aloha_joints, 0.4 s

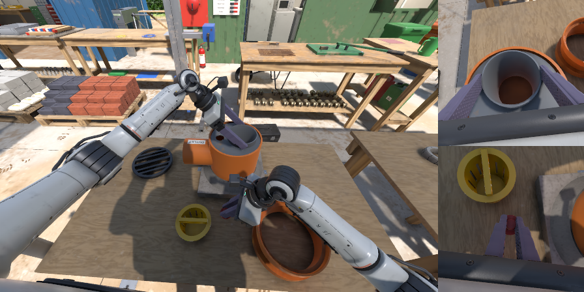R joints 28 21 -50 114 -133 87 -19, 370 20 83, 7 46 -89, 99 -16 0, 16. L joints 63 15 -45 65 -99 79 -49, 599 -9 229, 8 -68 -73, -99 -11 -1, 108. Torso joints 401. Base. Camera 151 11 612, 70 10 -71, 14 -99 0
[1.094, 0.265, -0.786, 1.138, -1.725, 1.383, -0.858, 0.85, 0.495, 0.370, -0.880, 1.987, -2.314, 1.510, -0.327, 0.13, 0.401, 0.000, 0.000, 0.000]

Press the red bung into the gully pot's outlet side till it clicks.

[1.079, 0.267, -0.790, 1.139, -1.727, 1.371, -0.868, 0.70, 0.495, 0.370, -0.881, 1.989, -2.314, 1.510, -0.326, 0.00, 0.401, 0.000, 0.000, 0.000]
